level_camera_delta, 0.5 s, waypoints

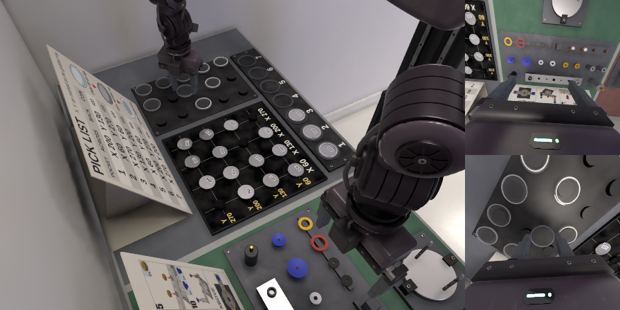R -152 686 790, 0 100 0, 96 0 -29, 50. L 160 506 211, 0 100 0, 47 0 -88, 110. Base. Camera 742, -2 79 62, 100 2 0

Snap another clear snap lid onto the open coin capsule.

R698495453500500500492 L500500500500500500500 B500500500
